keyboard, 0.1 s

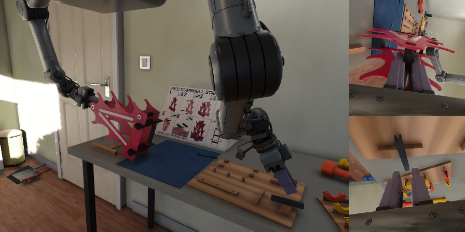R 337 328 560, 51 82 -26, 45 0 89, 20. L -323 205 993, 89 30 -35, 25 -95 -17, 14. Base. Camera 400, 1 24 97, 100 -4 0

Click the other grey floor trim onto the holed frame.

R> f3 L> x14
